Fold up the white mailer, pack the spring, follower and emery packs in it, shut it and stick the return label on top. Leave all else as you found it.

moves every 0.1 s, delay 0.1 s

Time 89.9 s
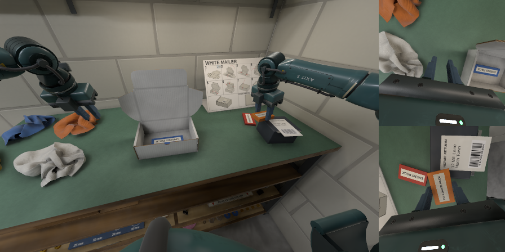C538 R578577365525597508531500405048e608530298 L413564345494594534598500517026e381517260

R446500489500502500500
R448500489500502501500
R450500490500502501500
R451500491e472494516
R451500492499502500500e468493516
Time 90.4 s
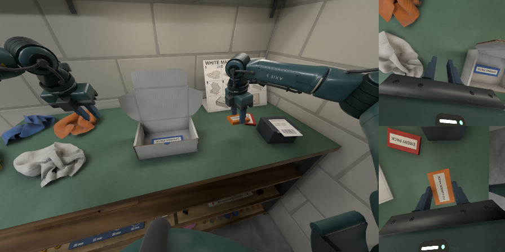C538 R549577359525597507527500404048e596528307 L413564345494594534598500518026e381517260

R450499493500502500500e464494516
R447500493500502500500
R446500493500502500500
R446500493500502500500
R447500494500502501500
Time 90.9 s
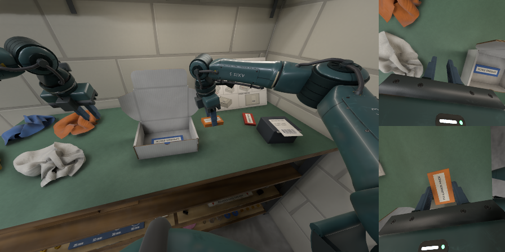C538 R521577355526596506523499403048e576525316 L413564345494594534598500518026e381517260

R448500494500502501500
R451500495501502500500
R453499495501502500500
R458499495
R463500495500501501500
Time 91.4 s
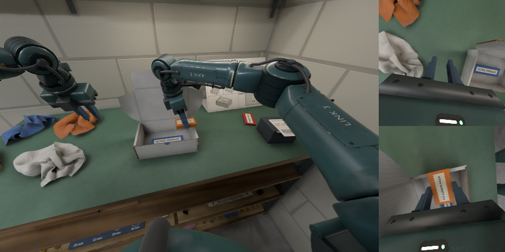C538 R494576352526596505519500402048e551526318 L413564345494594534598500518026e381517260

R469501496
R474502497
R479512497
R484524497
R489533498
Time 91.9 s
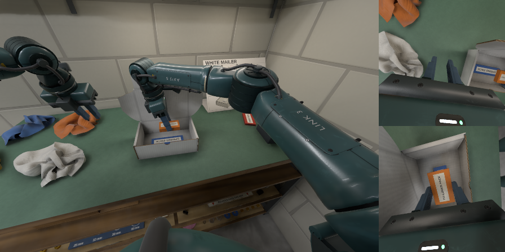C538 R479580350526597504518500402048e535528316 L413564345494594534598500517026e381517260

R492535499
R496529500
R499520500
R500514500
R500510500
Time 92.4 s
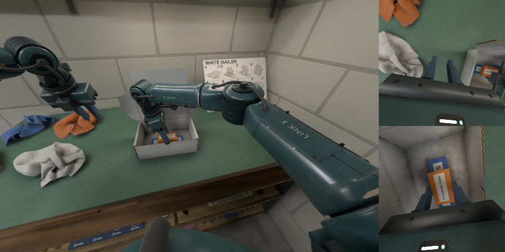C538 R476595349525597505519500402048e531536316 L413564345494594534598500517026e381517260

R500505500
R500504500
hold
hold
R500504500500500500515
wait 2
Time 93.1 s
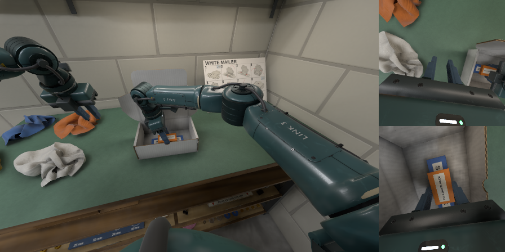C538 R476596349525597505518500402048e531537317 L413564345494594534598500517026e381517260

hold
hold
hold
R500495500
R500488500
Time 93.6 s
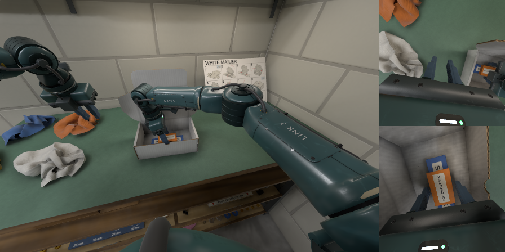C538 R476597349525597505518500402063e531537317 L413564345494594534598500517026e381517260

R500478500
R500468500
R500463500
R500466500
R503477500500500500508
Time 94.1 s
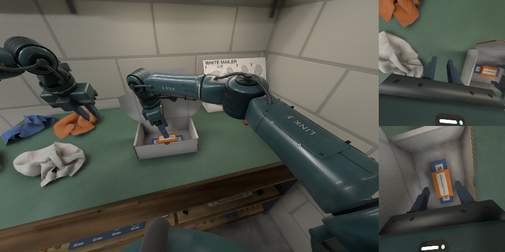C538 R476584349525597505518500402063e532531316 L413564345494594534598500517026e381517260

R509489501500499500500
R518497502500497499500
R528499504500494499500
R539500506500492500500
R548500507499491500500
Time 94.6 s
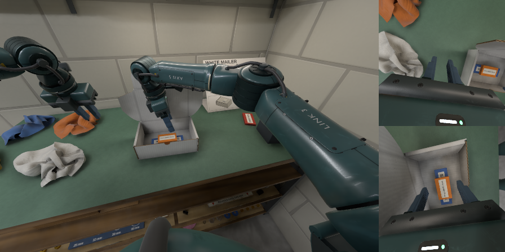C538 R484577350526596506523500403071e539527317 L413564345494594534598500517026e381517260

R554500507499489500500
R558500507500487500500e558495498
R561500508500487500500
R563499509499486500500
R563500509499486500500
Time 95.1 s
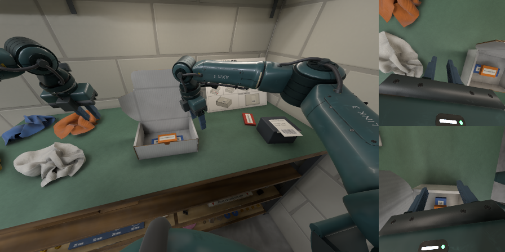C538 R513577354523597512544501410071e570525317 L413564345494594534598500517026e381517260

R561500509500486499500
R557500509500486499500
R551499509500486500500
R547499512500485500500
R544499516500485500500
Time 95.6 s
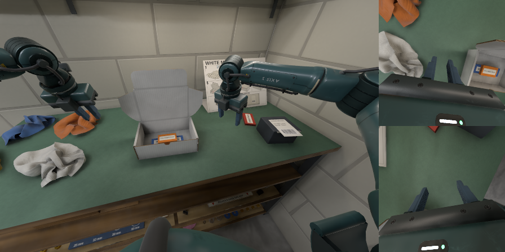C538 R545577359519597517566500425071e597528307 L413564345494594534598500517026e381517260

R542500524500483499500
R540500532500481499500
R539500538499480500500e504500496
R537499541500480500500
R533498540501482500500
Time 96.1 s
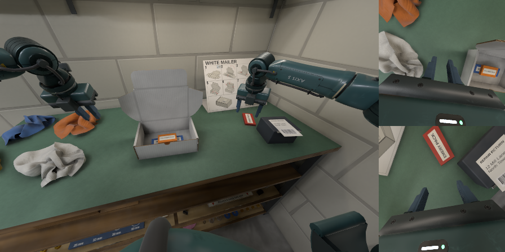C538 R568577374512597522587500451071e606530301 L413564345494594534598500517026e381517260

R528499537500483499500
R521500531500486499500
R513500522501491500500
R507506513501495500500
R502518506
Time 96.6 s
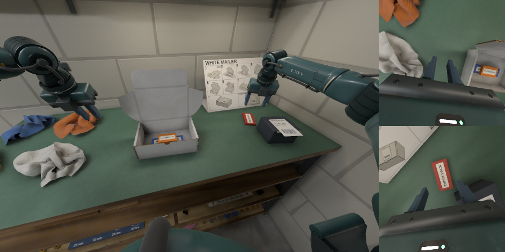C538 R582576391506597525597500477071e600531305 L413564345494594534598500517026e381517260

R500520501
R500511500
hold
hold
hold
